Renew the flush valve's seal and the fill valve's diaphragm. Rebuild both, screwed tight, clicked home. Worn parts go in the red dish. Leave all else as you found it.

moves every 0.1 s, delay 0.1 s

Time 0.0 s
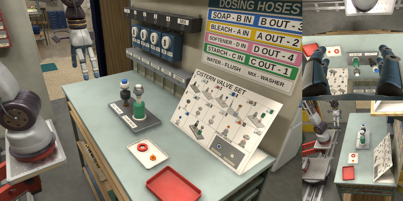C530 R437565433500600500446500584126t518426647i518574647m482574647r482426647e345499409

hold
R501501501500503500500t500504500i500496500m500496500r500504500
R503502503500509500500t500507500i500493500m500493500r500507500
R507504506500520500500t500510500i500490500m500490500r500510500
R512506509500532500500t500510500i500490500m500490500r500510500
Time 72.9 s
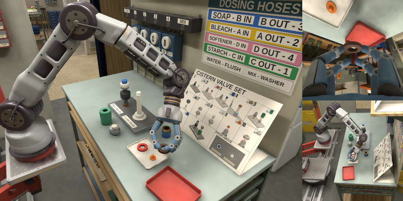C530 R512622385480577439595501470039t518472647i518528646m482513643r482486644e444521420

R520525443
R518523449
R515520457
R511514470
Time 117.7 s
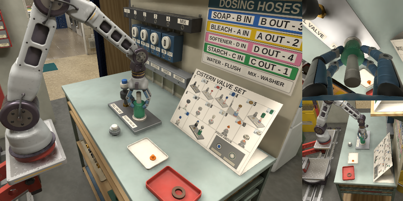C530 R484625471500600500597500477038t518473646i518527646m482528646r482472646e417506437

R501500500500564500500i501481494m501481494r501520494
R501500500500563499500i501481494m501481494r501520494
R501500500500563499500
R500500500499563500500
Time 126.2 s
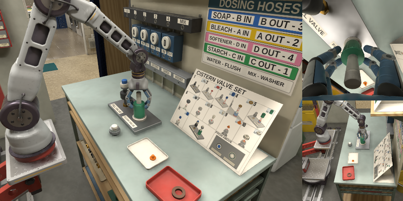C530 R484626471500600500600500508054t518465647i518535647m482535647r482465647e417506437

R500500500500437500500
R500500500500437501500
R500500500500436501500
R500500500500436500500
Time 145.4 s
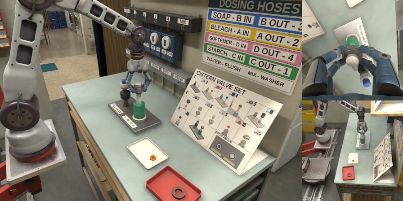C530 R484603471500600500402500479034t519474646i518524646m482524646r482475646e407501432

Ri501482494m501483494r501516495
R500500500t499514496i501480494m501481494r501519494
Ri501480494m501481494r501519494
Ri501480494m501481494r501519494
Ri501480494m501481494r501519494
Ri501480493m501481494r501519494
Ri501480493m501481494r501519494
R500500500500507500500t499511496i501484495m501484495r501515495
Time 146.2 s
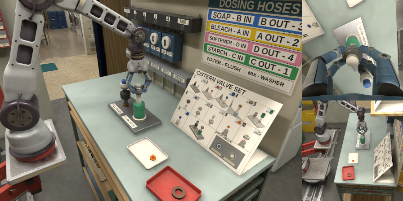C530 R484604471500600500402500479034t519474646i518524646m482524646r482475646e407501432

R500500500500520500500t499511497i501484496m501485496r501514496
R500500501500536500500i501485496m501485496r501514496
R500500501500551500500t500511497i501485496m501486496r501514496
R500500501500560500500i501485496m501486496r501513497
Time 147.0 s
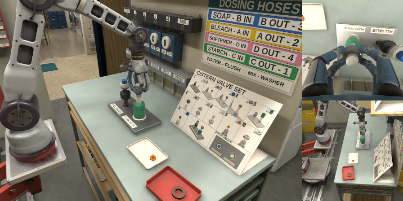C530 R484604472500600500446500584034t519474646i518524647m482524646r482475646e408501433

R501500500500564500500i501480493m501481494r501519494
R501500500500564499500i501480493m501481493r501519494
R501500500500563499500i501480493m501481494r501519494
R501500500500563499500i501480493m501481494r501519494
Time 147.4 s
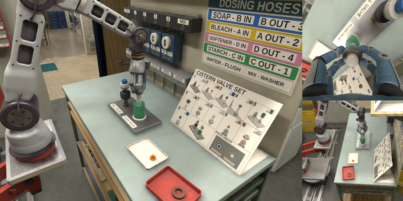C530 R484604471500600500531500595034t518474646i518524646m482524646r482475646e408501433

R501500500500564500500i502481494m502481494r502519494
R501500500500564500500i502481494m502481494r502519494
R501500499500564500500i502481494m502481494r502519494
R501500499500563499500i502481494m502481494r502519494
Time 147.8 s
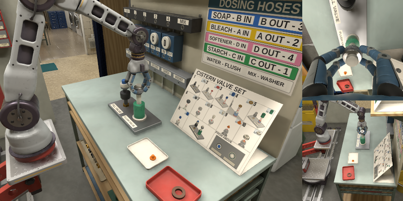C530 R484604471499600500593501537034t518474646i518524646m482524646r482475646e408501433

R501500499500563499500i502481494m502481494r502519494
R500500499500563499500i502481494m502481494r502519494
R500500499500564500500i502481494m502481494r502519494
R500500499500564500500i502481494m502481494r502519494
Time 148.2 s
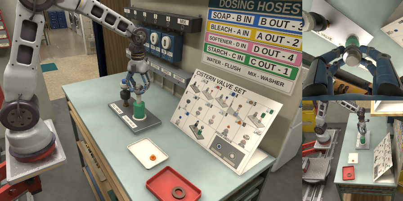C530 R484604471500600500588500452034t518474646i518524646m482524646r482475646e408501432

R500500499500564500500i502481494m502481494r502519494
R500500500499563499500i502481494m502481494r502519494
R500500500499563500500i502481494m502481494r502519494
R500500500500564500500t500507498i501490497m501490497r501510497
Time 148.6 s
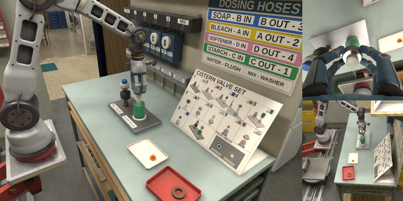C530 R484604471500600500519500402034t518474646i518524647m482524646r482475646e408501432

R500500500500564499500t500499500i500499500m500499500r500500501
R500500500500558499500i500501500m500501500r500499500
R500500500500547500500t500499500
R500500500500524500500i500501500r500500499
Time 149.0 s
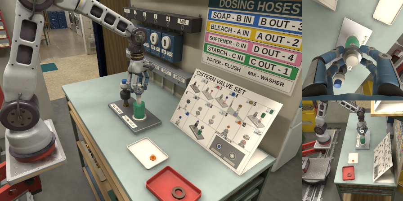C530 R484604471500600500440501420037t519472646i518526647m482526647r482473647e407501432

R500500500499495500500t500499500m500501500r500499500
R500500500500468500500t500495500i500505500m500504500r500495500
R500501500500449501500t500494500i500507500m500507500r500495500
R500500500500440500500t500496500i500505500m500505500r500496500
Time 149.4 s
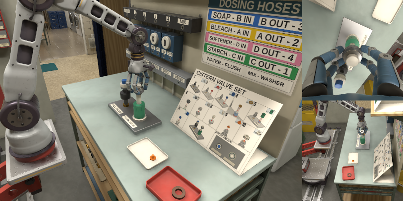C530 R484604471500600500452500412043t519470646i518528647m482528647r482470646e407501432

R501500501500437500500t500500501
R501500500500437500500t500501500
R501501500500437501500
R500500500500436500500
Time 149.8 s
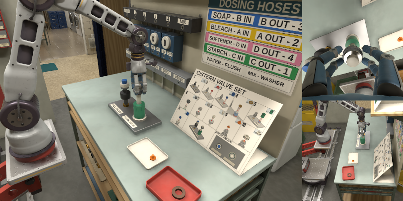C530 R484604471500600500536500407048t519468647i518532647m482532647r482468646e408501432

R500500500500436500500
R499500500500436500500
R500500500500437501500
R500500500500437501500
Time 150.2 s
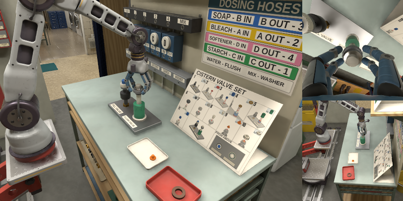C530 R484605471500600500595500469048t519468646i518532647m482532647r482468646e408501432

R501500500500437500500
R500500500500436500500
R500500500500436500500
R500500500500437501500
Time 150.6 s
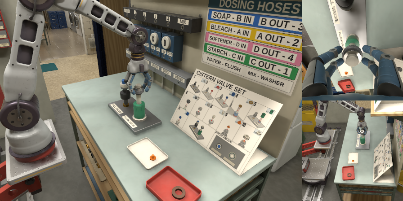C530 R484604471500600500584500554048t519468646i518532647m482532647r482468646e408501432

R500500500500437501500
R500500500500437500500
R500500500500436500500
R500500500500436500500
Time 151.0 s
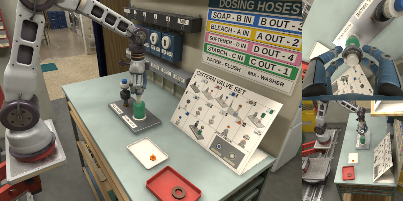C530 R484604471500600500513500599048t519468646i518532647m482532647r482468646e408501432

R500500500500436500500
R499500500500437500500
R500500500500437500500
R500500500500437500500t500503500i500496500m500496500r500503500
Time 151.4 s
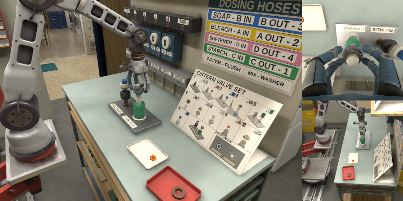C530 R484604471500600500431500573048t519468646i518532647m482532647r482468646e408501432

R500500500500436500500t500504500i500494500m500495500r500505500
R500500500499442500500t500504500m500495500
R500500500499453500500t500504500i500494500m500495500r500505500
R500500500500469500500t500504500i500499500m500495500r500505500
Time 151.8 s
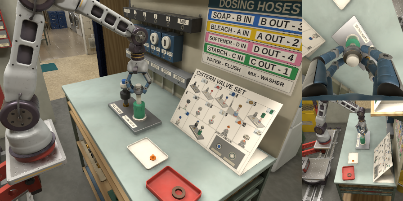C530 R484604471500600500400500498040t519472646i518528647m482528647r482472646e408501432

R500500500500485500500t500504500m500498499r500505500
Rt500501500i500495499m500496499r500503500
Rt500506498i500486496m500488496r500510497
Rt500510497i500479494m500481495r500516495
R500500500500502500500t500511496m500482494r500517494
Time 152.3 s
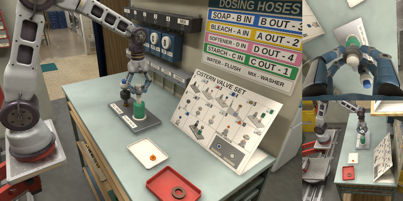C530 R484604471500600500402500478036t519474646i518526647m482526647r482474647e408501433

R501500500500513500500
R501500500500528500500t499512496i500480493m500481494r500519494
R501500500500545500500
R501499500500556500500r500519494
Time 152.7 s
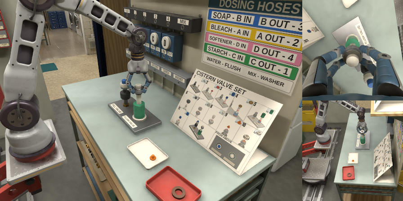C530 R484605471500600500400500496033t519475646i518525647m482524646r482475646e408501433

R501500500500562500500
R500500500500564499500
R500499500500564499500
R500499500500564499500
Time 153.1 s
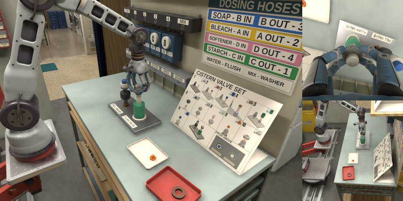C530 R484605471500600500428500570033t519475646i518524647m482524646r482475646e408501433

R501500500500564500500
R501500500500564500500
R501499500500564500500
R500499500500563499500
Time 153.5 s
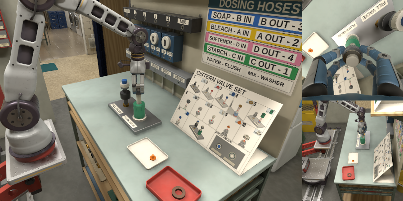C530 R484605471500600500509500600033t519475646i518524646m482524646r482475646e408501433

R500500500500563499500
R500499500500564500500
R501499500500564500500
R501500500500564500500
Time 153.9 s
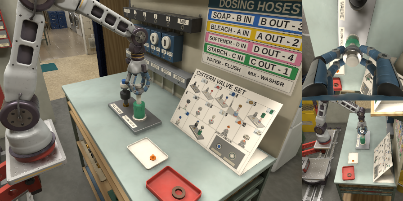C530 R484605471500600500583500556033t519475646i518524646m482524646r482475646e408501432

R500499500500563499500
R500499500500563499500
R500499500500564500500
R500499500500564500500
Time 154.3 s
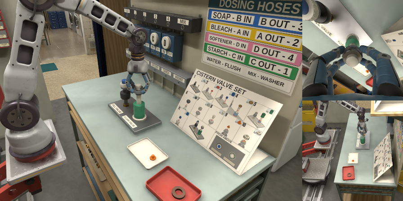C530 R484605471500600500596500472033t519475646i518524646m482524646r482475646e408501432

R500499500500564500500
R500499500500563499500
R500499500500564499500
R500499501500564499500t500510497i500485495m500486495r500515495
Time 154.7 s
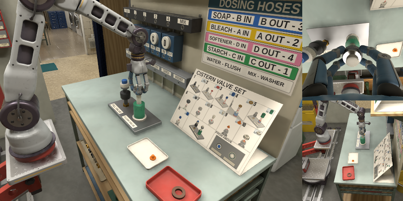C530 R484605471500600500539500408033t518475646i518524646m482524646r482475646e408501432

R501499501500564500500t500503499i500495499m500495499r500505499
R501499500500561500500t500499500i500501500m500501500r500499500
R501499500500552500500
R500500500500538500500t500499500r500499500
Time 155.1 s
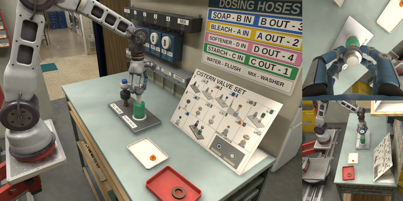C530 R484605471500600500455500411035t519474646i518526647m482526647r482474646e408501432

R500500500500510500500t500499500i500500499m500500499r500499500
R500500500500481500500t500497500i500502500m500501500r500497500
R500500500500457500500t500495500i500506500m500505500r500494500
R500500500500444500500i500506500m500506500r500495500
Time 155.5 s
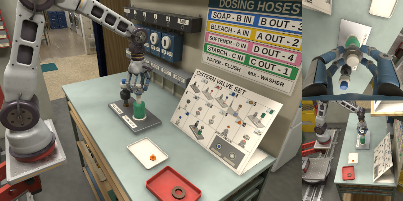C530 R484605471500600500438500421039t519472646i518527646m482528646r482472647e408501432

R500500500500438500500r500497500
R500500500500437500500t500499501i500502500m500502500
R500500500500436500500
R500500500500436500500i500499500m500499500
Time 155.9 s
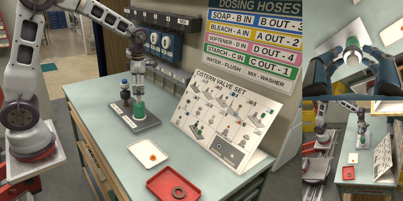C530 R484605471500600500515500401048t519468646i518533647m482533647r482468647e408501432

R500500500500436500500
R500500500500437500500
R500500500500437500500
R500500500500437501500
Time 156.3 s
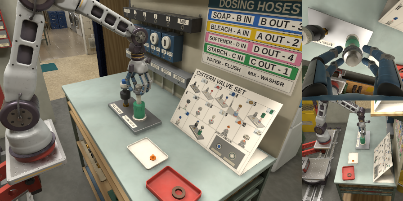C530 R484605471500600500586500449048t519468647i518532647m482532647r482468647e408501432

R500500500499436501500
R500500500500436500500
R500500500500436500500
R500500500500437500500
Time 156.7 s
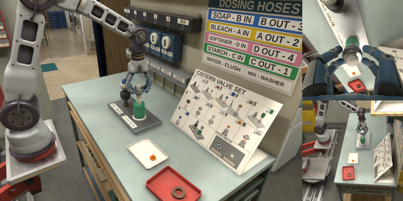C530 R484605471500600500594500534048t519468647i518532647m482532647r482468647e408501433

R500501501500437500500
R500500500500437500500
R500500500500436501500
R500500500500436501500
